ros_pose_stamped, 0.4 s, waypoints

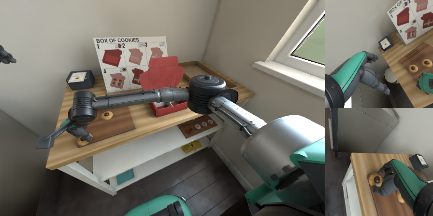R 453 173 28, -1 0 -100, 63 78 0, 25, tips 15 19 124, 15 75 126, 7 44 70, -10 41 62, -21 40 56. L 543 278 284, 1 -1 -100, -100 0 -1, 96, tips 15 12 123, 21 -106 124, 4 -106 125, -13 -107 122, -28 -104 102. Base. Camera 144 -29 429, 65 -27 -71, -34 -94 5
right_pose: {position: {x: 0.4526, y: 0.1731, z: 0.0276}, orientation: {x: -0.335, y: -0.942, z: 0.000, w: 0.004}}
right_gripper: {position: 0.0252}
right_thumb: {thumb_x: 0.0152, thumb_y: 0.0190, thumb_z: 0.1242}
right_index: {index_x: 0.0153, index_y: 0.0748, index_z: 0.1256}
right_middle: {middle_x: 0.0067, middle_y: 0.0435, middle_z: 0.0699}
right_ring: {ring_x: -0.0097, ring_y: 0.0405, ring_z: 0.0617}
right_little: {little_x: -0.0211, little_y: 0.0397, little_z: 0.0559}
left_pose: {position: {x: 0.5433, y: 0.2781, z: 0.2837}, orientation: {x: -0.707, y: 0.707, z: -0.005, w: 0.001}}
left_gripper: {position: 0.0960}
left_thumb: {thumb_x: 0.0151, thumb_y: 0.0120, thumb_z: 0.1231}
left_index: {index_x: 0.0211, index_y: -0.1057, index_z: 0.1242}
left_middle: {middle_x: 0.0040, middle_y: -0.1062, middle_z: 0.1253}
left_ring: {ring_x: -0.0125, ring_y: -0.1069, ring_z: 0.1216}
left_little: {little_x: -0.0281, little_y: -0.1044, little_z: 0.1022}
base: {forward: 0.0000, left: 0.0000, turn_left: 0.000}

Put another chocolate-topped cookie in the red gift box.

right_pose: {position: {x: 0.4477, y: 0.1779, z: 0.0280}, orientation: {x: -0.335, y: -0.942, z: 0.000, w: 0.004}}
right_gripper: {position: 0.0099}
right_thumb: {thumb_x: 0.0156, thumb_y: 0.0229, thumb_z: 0.1236}
right_index: {index_x: 0.0157, index_y: 0.0699, index_z: 0.1251}
right_middle: {middle_x: 0.0067, middle_y: 0.0435, middle_z: 0.0705}
right_ring: {ring_x: -0.0097, ring_y: 0.0405, ring_z: 0.0621}
right_little: {little_x: -0.0209, little_y: 0.0399, little_z: 0.0559}
left_pose: {position: {x: 0.5435, y: 0.2779, z: 0.2836}, orientation: {x: -0.707, y: 0.707, z: -0.005, w: 0.001}}
base: {forward: 0.0000, left: 0.0001, turn_left: 0.000}
